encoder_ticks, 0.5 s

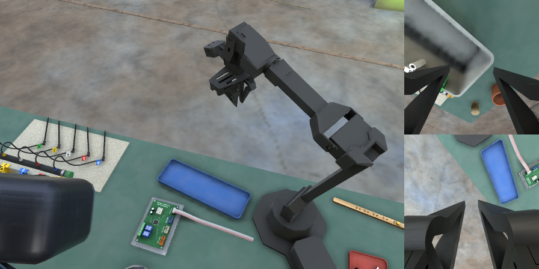R joints 25 -16 90 -4 106 3, 305 -371 311, 2 -7 -100, -36 93 -7, 19. L joints -1 -4 99 2 85 1, 395 469 199, -1 -3 -100, -3 100 -3, 66. Camera -248 -122 879, 62 -17 -76, -27 -96 -1
2334,1871,3071,1999,3256,2081,19,2039,2004,3178,2066,3019,2056,66

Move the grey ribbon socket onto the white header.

2415,1947,3062,2006,3225,1742,20,2039,2004,3178,2066,3019,2056,66
